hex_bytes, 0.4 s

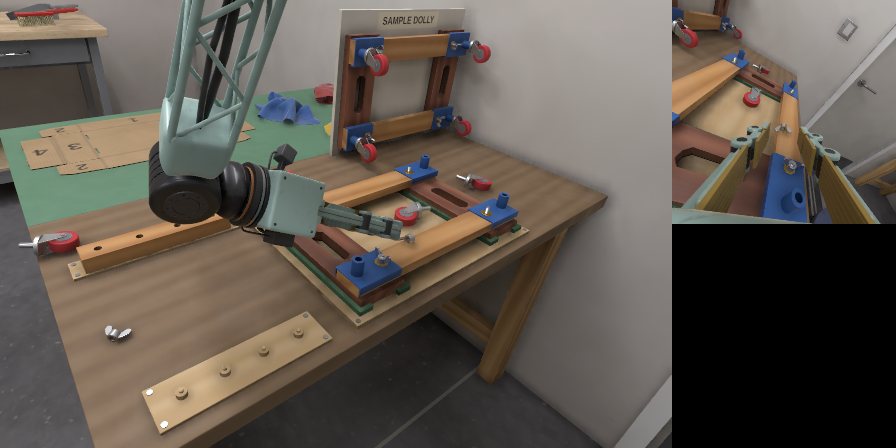R 100 395 612, 81 42 41, 57 -38 -73, 52. Base. Camera 1297, 4 54 84, 100 -7 0

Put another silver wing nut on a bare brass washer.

7FA80388B82581D7F0B3E800800800
